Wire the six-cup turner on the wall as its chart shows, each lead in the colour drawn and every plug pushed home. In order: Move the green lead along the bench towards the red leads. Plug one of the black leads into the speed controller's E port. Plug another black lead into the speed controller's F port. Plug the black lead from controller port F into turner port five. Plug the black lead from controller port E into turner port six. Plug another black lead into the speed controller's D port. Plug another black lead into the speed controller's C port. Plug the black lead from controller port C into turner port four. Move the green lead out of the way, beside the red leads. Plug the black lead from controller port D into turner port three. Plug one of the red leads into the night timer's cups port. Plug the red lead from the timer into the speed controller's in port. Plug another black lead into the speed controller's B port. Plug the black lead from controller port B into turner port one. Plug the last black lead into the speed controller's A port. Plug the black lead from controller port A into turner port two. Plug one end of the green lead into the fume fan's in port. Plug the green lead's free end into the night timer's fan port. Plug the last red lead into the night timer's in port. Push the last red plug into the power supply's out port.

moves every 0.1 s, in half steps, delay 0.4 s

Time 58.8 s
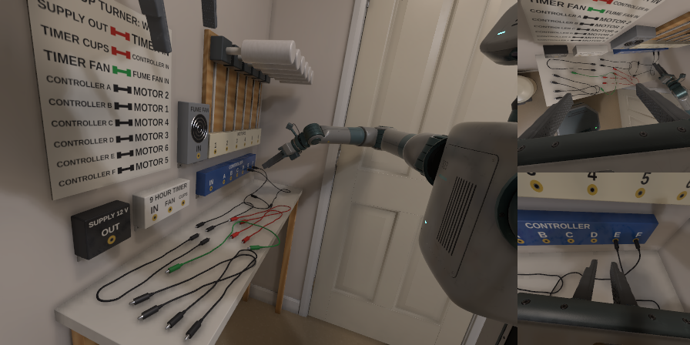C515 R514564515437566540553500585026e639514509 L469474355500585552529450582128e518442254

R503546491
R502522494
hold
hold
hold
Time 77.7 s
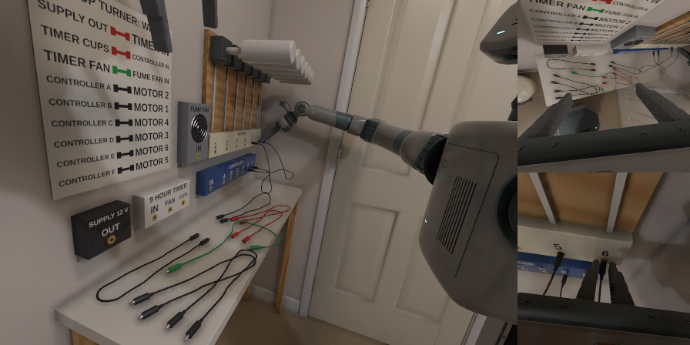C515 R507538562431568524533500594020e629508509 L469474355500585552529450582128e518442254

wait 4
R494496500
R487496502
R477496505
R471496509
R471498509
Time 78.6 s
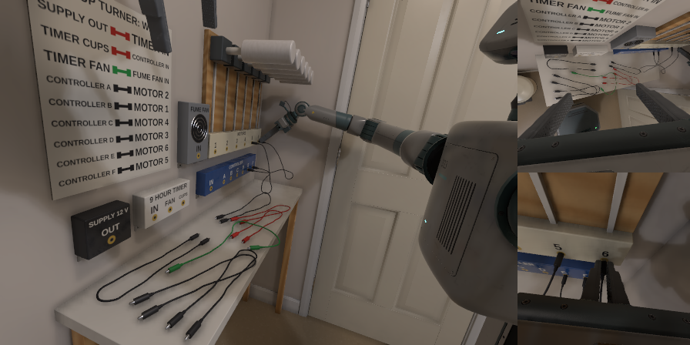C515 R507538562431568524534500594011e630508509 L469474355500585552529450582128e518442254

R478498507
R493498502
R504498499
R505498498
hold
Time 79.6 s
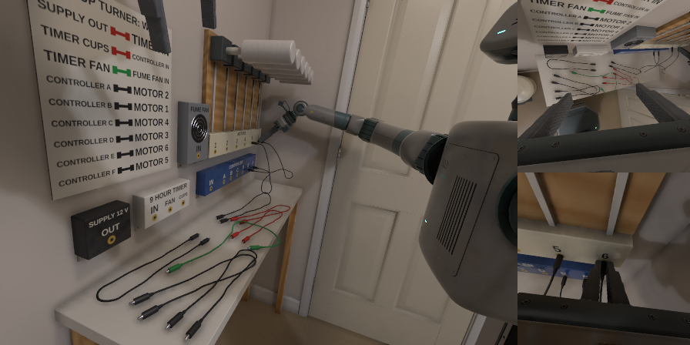C515 R506538562432569524534500594011e628507510 L469474355500585552529450582128e518442254

R499496497500500500512e494492498
hold
R501496498
hold
R506492496
R528474487502498501500
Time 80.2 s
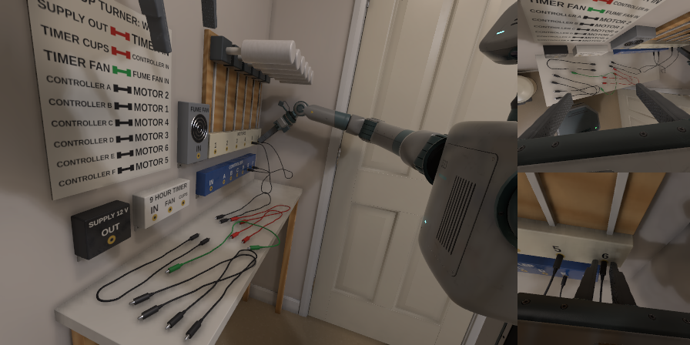C515 R506538562431569524534500594023e628507509 L469474355500585552529450582128e518442254

R558452474500494500500
R596440458500484500500
R619446440500474500500
R622474414500466500500
R603504388498460499503
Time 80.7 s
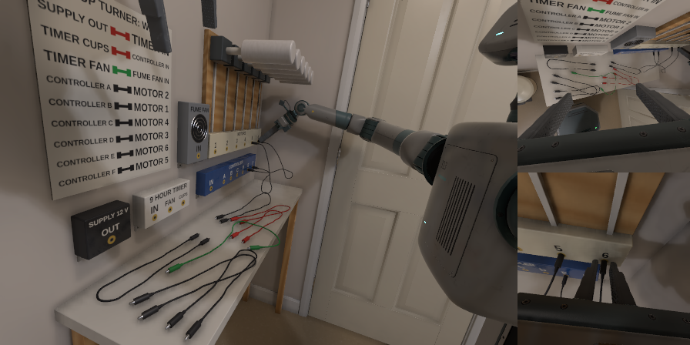C515 R508537562431569524533500594023e629507509 L469474355500585552529450582128e518442254

R557530365498458499500
R509548348499458497500
R472554339499460497500
R458556338499460497500
R451556338499462497500
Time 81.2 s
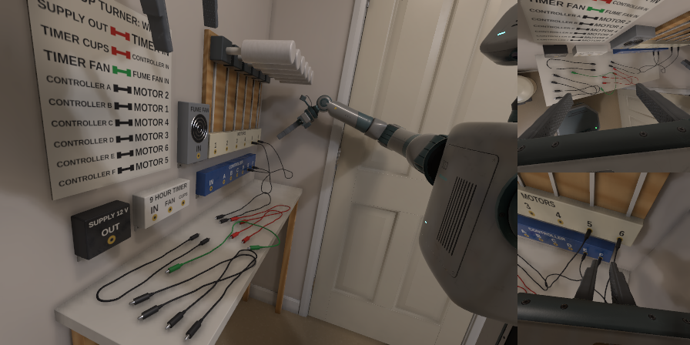C515 R530530546428568510514500599026e650512507 L470474355500585552529450581128e518442254

R451558338498462499500
R451558338498462499500
R451556340498462499500e447488511
R451556340498462499500e435484511
R450556342498464499500e424484511
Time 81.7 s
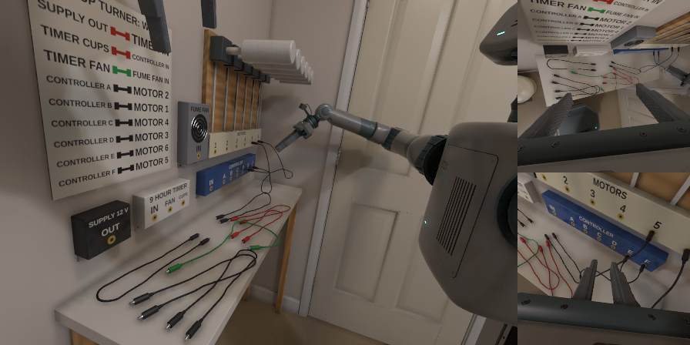C515 R523543511429570489484499599026e653515507 L469474355500585552529450582128e518442254

R452556343500464500500e418486511
R451556347500464500500
R441564356500462500500
R430576375501460498500
R412588413501460498500
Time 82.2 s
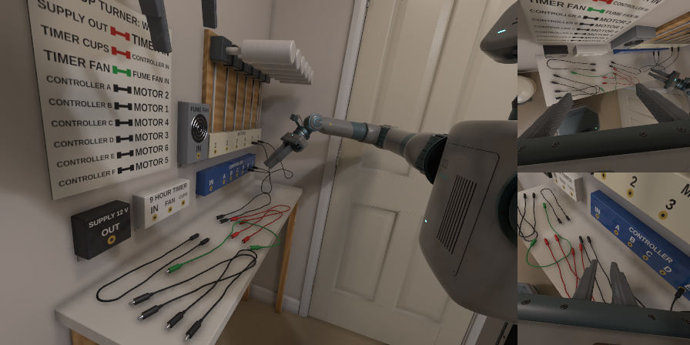C515 R513555482434570472461500592026e644513508 L469474355500585552529450582128e518442254

R400596454500464500500
R400594488500470500500
R411590506500476500500e387546479
R430576513499484502500e412542479
R449562512
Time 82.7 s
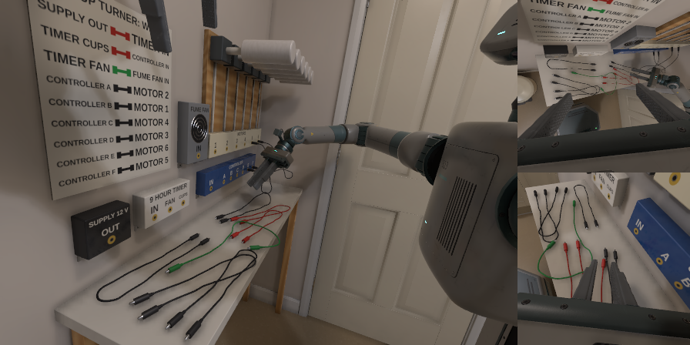C515 R499570456446571455437500577026e620512510 L469474355500585552529450582128e518442254

R469538508
R486518504502500501500
hold
hold
hold
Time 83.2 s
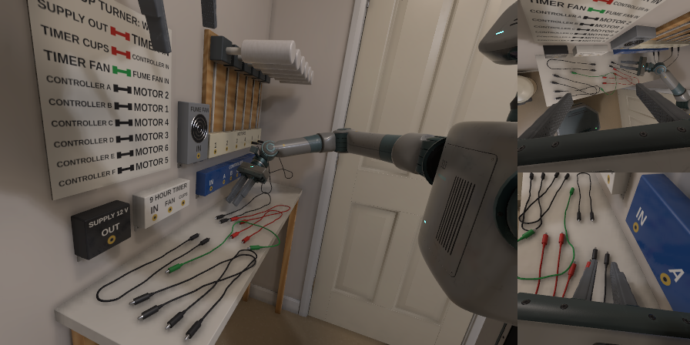C515 R482588457453570447426501567026e596522505 L469474355500585552529450582128e518442254

hold
hold
R502496501
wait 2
R503498499
hold
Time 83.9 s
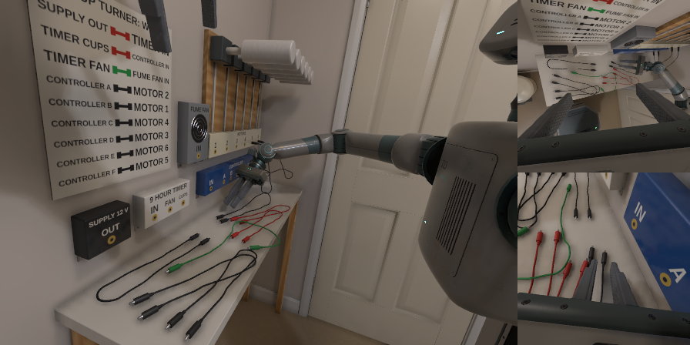C515 R481589457453571448426500567026e595522505 L469474355500585552529450582128e518442254

hold
R487508483
R472518467
R462530457
R464534459
R476534472
R489530483
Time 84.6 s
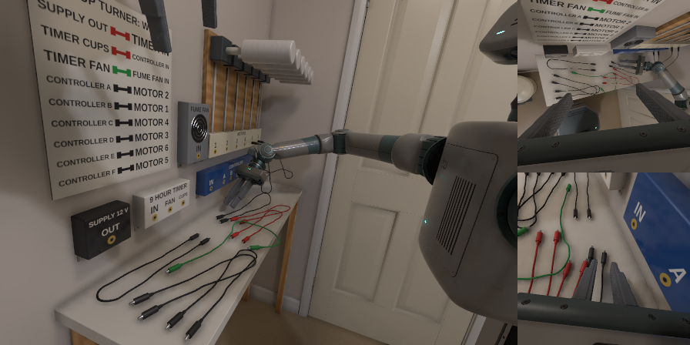C515 R480590457453571448426500567026e595522505 L470474355500585552529450582128e518442254

R498520495
hold
hold
hold
R503498499500502500473
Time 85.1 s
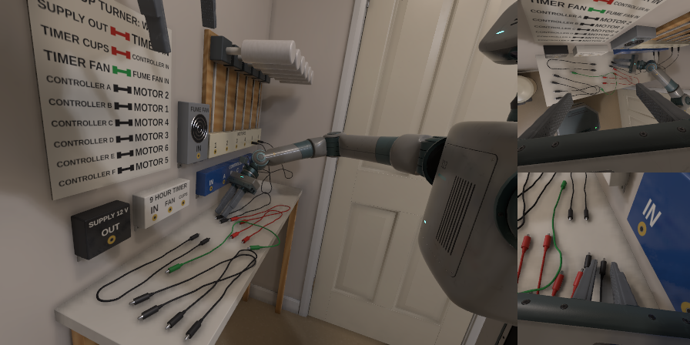C515 R474597450453571448426501567026e587526502 L469474354500585552529450582128e518442254

hold
hold
hold
hold
hold
R515478493502504501500
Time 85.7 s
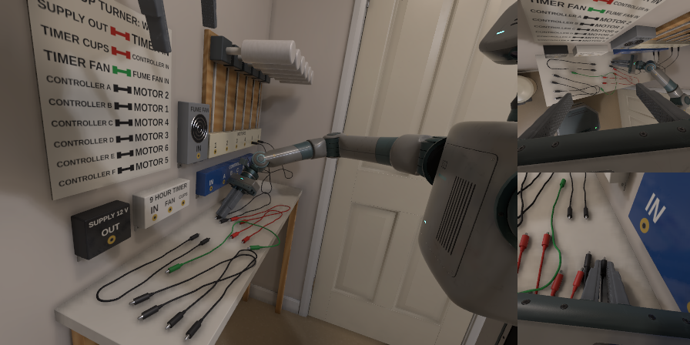C515 R474598450452571448427501568011e587526502 L469474354500585552529450581128e518442254

R532456488502510501500
R553430487502522501500
R568416488500532500500e570418523 Le495502507
R569402510498544499500
R563392544498552499500
R553396583498558499500
R547410612498560499500
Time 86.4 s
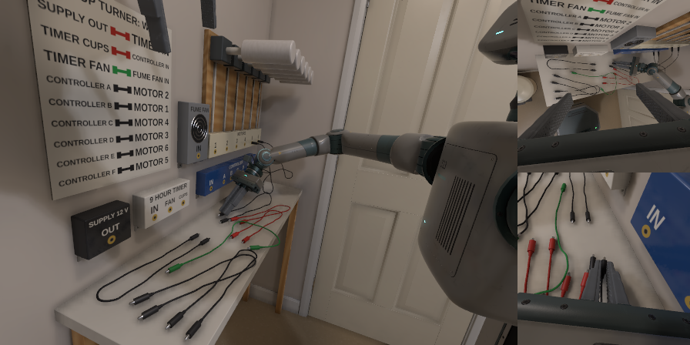C515 R478592449449571452431500572011e592521504 L469474355500585552529450581128e518442254

R543434634498560499500
R545458648500560500500e585502507
R547478655500560500500e577510504
R548492657502560501500e571510502
R548500657502560501500
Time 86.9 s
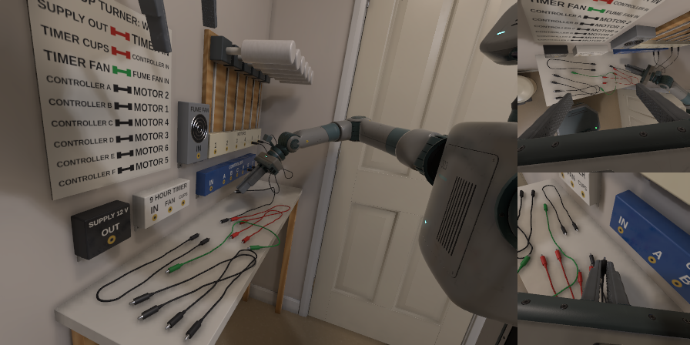C515 R491572460435571473461500592011e612507508 L469474354500585552529450581128e518442254

R547504655502560501500
R534510644501554498500
R515516626501546498500
R489520596501532498500
R467522563502518501500
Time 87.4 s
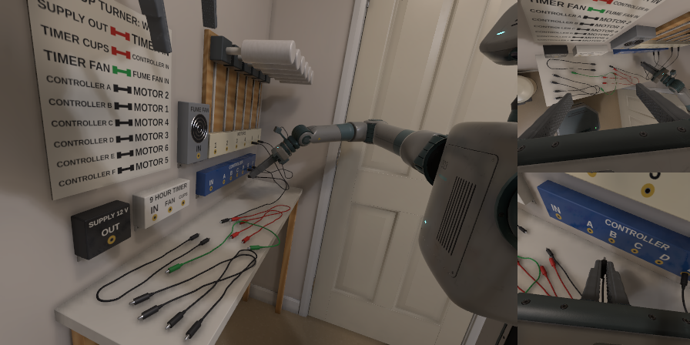C515 R501567496429571505508500600011e632509509 L469474355500585552529450582128e518442254

R465516532e453488500
Re470492500
hold
hold
hold
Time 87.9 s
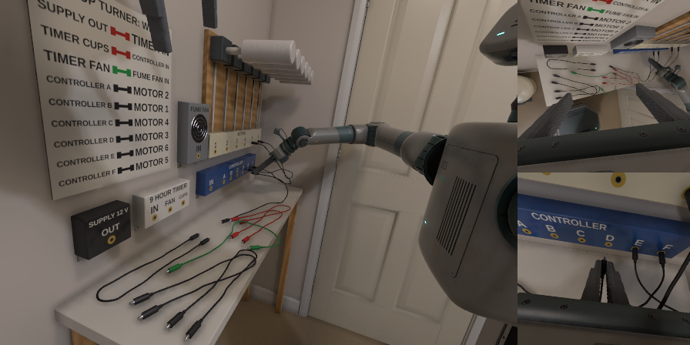C515 R502571517434571523533501594011e631511510 L469474355500585552529450582128e518442254

hold
hold
hold
R499498496
hold
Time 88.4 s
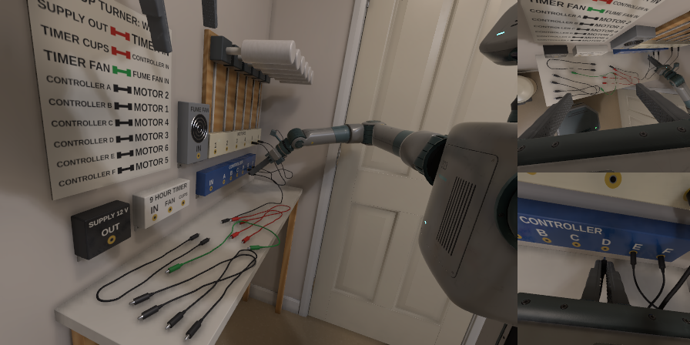C515 R499572519433571524534500594011e628510510 L470474355500585552529450582128e518442254

hold
hold
R491496501
R483494505
R477494505
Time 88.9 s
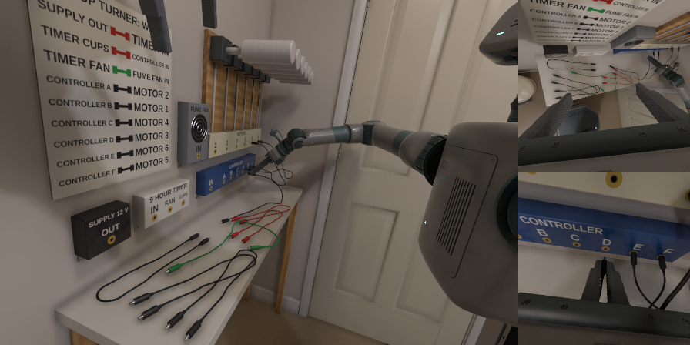C515 R499572519433571524534500594011e627510510 L469474355500585552529450582128e518442254

R476496506
R476496506
R474496508
R471496509
R469496508
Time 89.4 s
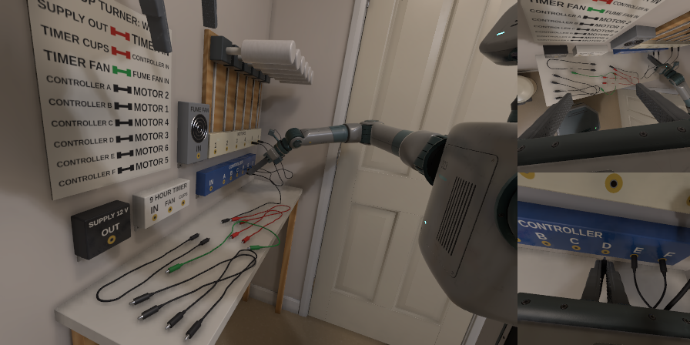C515 R496572519433571523534500594011e625509510 L469474355500585552529450582128e518442254

R471496509
R478496507
R496496501
R505496498
R508496496
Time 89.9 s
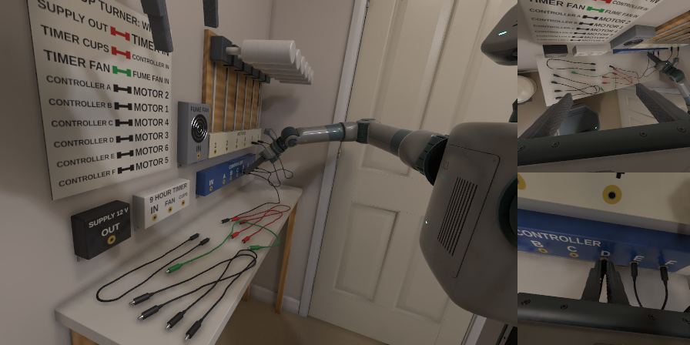C515 R492572521434572523534500594011e620508509 L470474355500585552530450581128e518442254

hold
hold
hold
hold
R502496494500500500500
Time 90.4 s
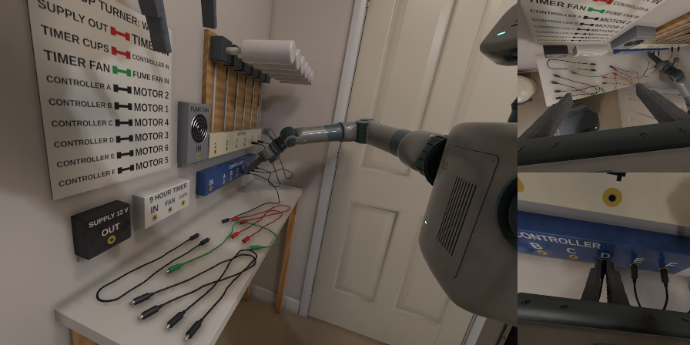C515 R492572521434571524534500594011e620509509 L469474355500585552529450582128e518442254

hold
R504496495
R503496497
R501496496
R501498498500500500512
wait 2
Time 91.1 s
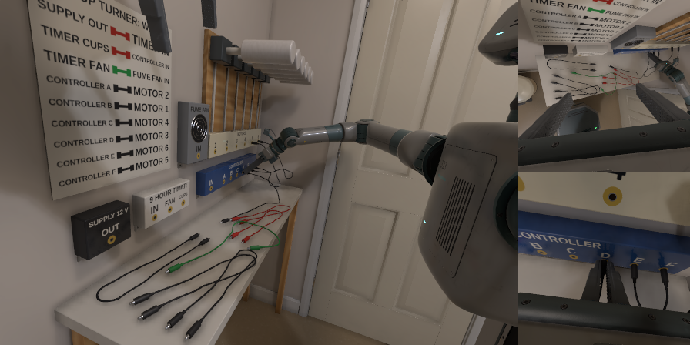C515 R492572521434571524534500594011e621509509 L469474355500585552529450582128e518442254

R501496498
R515484493500502500500
R542462483500504500500e538490501
R563432467500510500500
R564404453501520498500
R539398427499528497500
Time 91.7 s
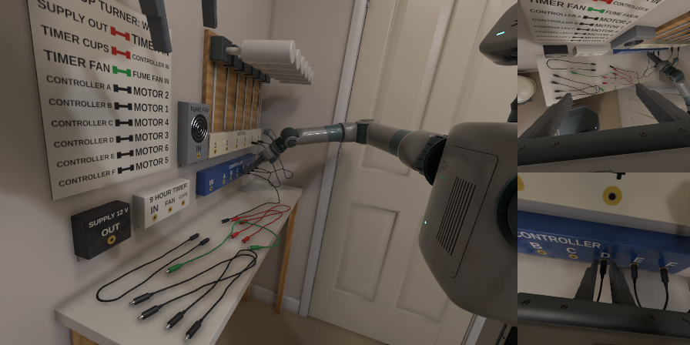C515 R492572521434571524534500594023e620509509 L469474355500585552529450582128e518442254

R502416399499534497500e433448491
R471444373499536497517
R453470358499536497500
R449486352499536497500e327440460
R449494350499536497500e316442443
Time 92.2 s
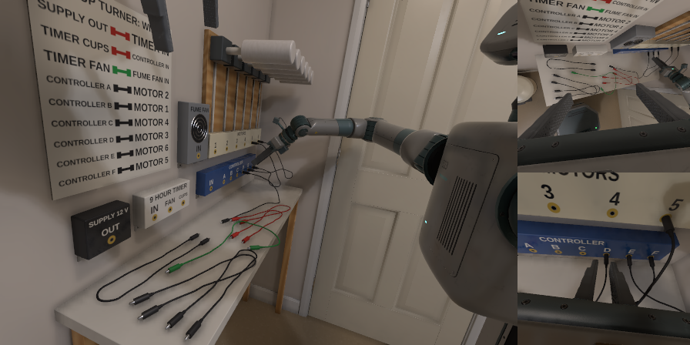C515 R501555510438571533547501588023e625504509 L470474355500585552529450582128e518442254

R451496351501534498500e314446427
R452496349501534498500e311456409
R452498349499534497500e318464397
R452498349498534499500e325472383
R451502351498534499500e336482371
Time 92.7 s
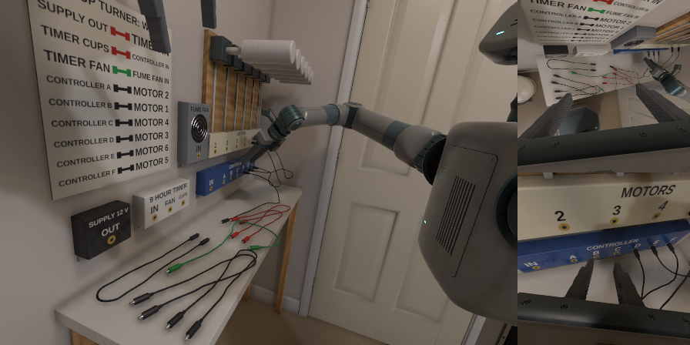C515 R491552481450573547568500573040e591491501 L469474355500585552529450582128e518442254

R451510351498534499500e345496362
R452524354498536499500e359492348
R455542359498536499500e372500342
R458564366498536499500e386504336
R461582376498534499500e400526341
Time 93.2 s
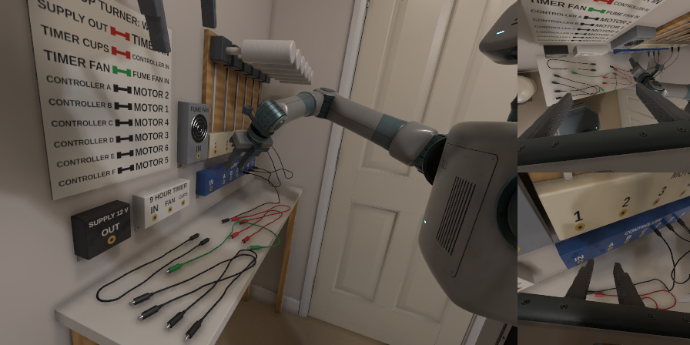C515 R481552452462573556583500556040e562486482 L469474354500585552529450582128e518442254

R463592383498534499500e411554350
R464598387497532501500e423580360
R466598399497530501500e436592371
R465594413497526501500
R467584437497520501500
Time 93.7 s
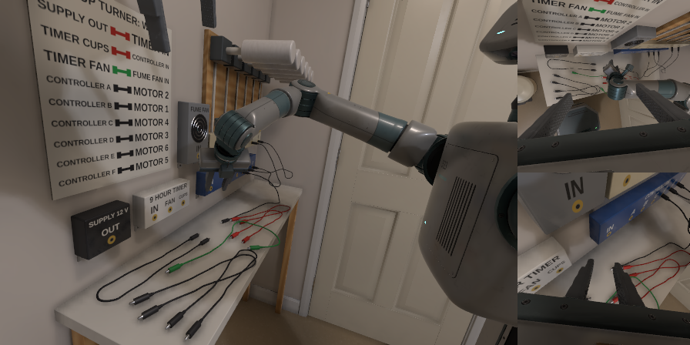C515 R471566421481574564596499530040e532488443 L469474354500585552529450581128e518442254

R468572463
R475552487499504502500
R485530499
R495512502499500502500
hold
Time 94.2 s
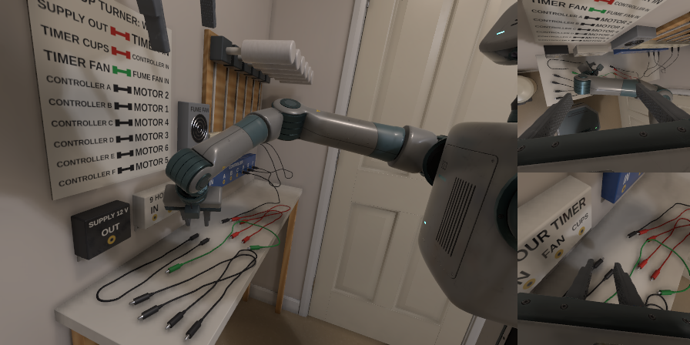C515 R464584404493575565599499512040e522503422 L469474354500585552529450581128e518442254

hold
hold
hold
hold
R503496503
R504498506
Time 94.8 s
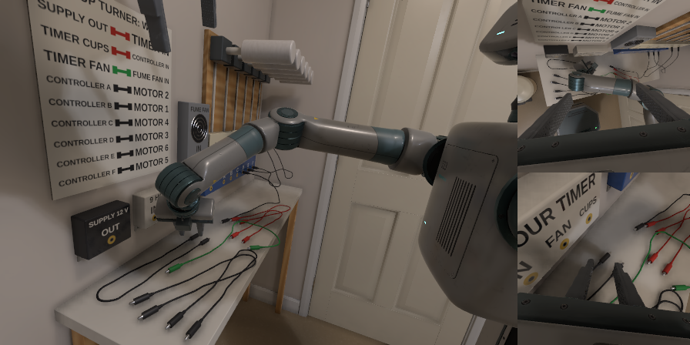C515 R461589404493575565599500511040e521509418 L469474354500585552529450581128e518442254

hold
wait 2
R501506522
R500516542
R497528556
R498534552
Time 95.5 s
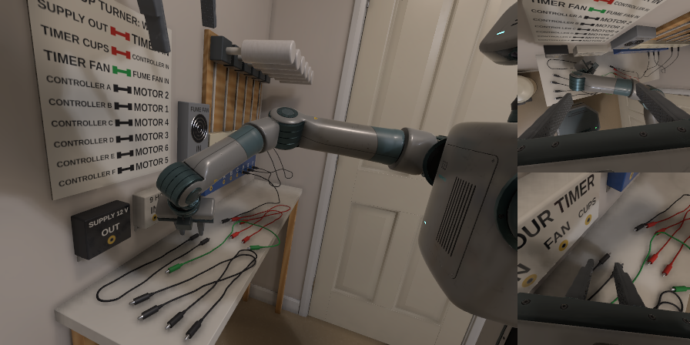C515 R461589404493575565599500511040e521509418 L469474354500585552529450581128e518442254

R500536536
R502532518
R502520507
hold
hold
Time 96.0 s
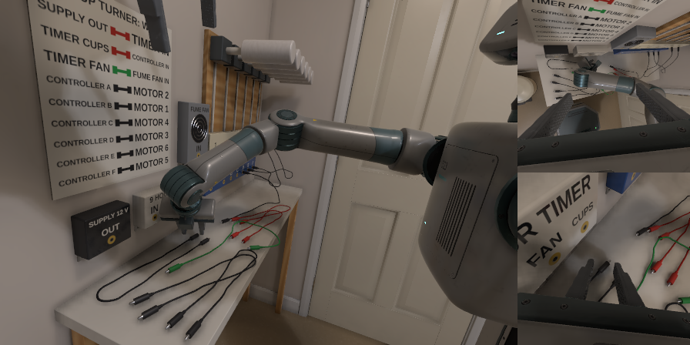C515 R460594413493575565599500511040e522512424 L469474354500585552529450581128e518442254

hold
R504498501500500500460
hold
hold
hold
